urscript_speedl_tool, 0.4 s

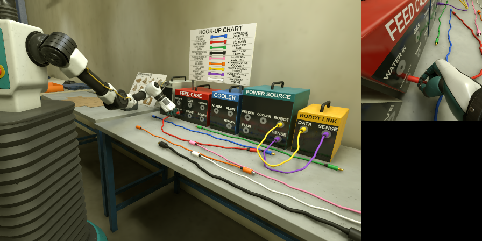R -36 337 1317, 26 82 52, 70 21 -68, 0, tips 14 44 122, 17 52 124, 7 45 63, -10 43 56, -22 42 51. Base. Camera 377, 1 28 96, 100 -3 0

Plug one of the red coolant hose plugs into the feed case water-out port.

speedl(in_tool([0.001, 0.002, 0.005, 0.00, 0.00, 0.00]), a=5)
rq_move(255)
set_thumb([-0.003, -0.012, 0.008])
set_index([-0.003, 0.013, 0.012])
set_middle([0.000, 0.000, 0.003])
set_ring([0.000, -0.001, 0.003])
set_little([0.000, 0.000, 0.000])
set_base([-0.001, 0.001, 0.000])
